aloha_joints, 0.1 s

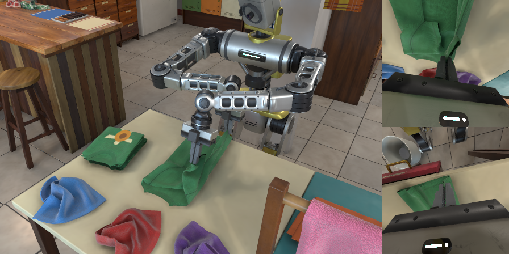R joints 75 15 -92 123 -105 93 -73, 265 -2 893, 0 0 -100, -1 100 0, 4. L joints 90 11 -94 74 -104 79 -115, 555 16 948, 29 0 -96, -1 100 0, 3. Torso joints 413. Base. Camera 1278 468 1659, -70 -45 -56, -55 84 1
[1.577, 0.199, -1.647, 1.298, -1.814, 1.374, -1.999, 0.03, 1.311, 0.269, -1.600, 2.143, -1.831, 1.626, -1.278, 0.04, 0.413, 0.000, 0.000, 0.000]

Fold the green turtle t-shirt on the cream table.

[1.559, 0.122, -1.660, 1.241, -1.843, 1.352, -1.970, 0.05, 1.307, 0.310, -1.608, 2.171, -1.840, 1.619, -1.289, 0.05, 0.413, 0.000, 0.000, 0.000]
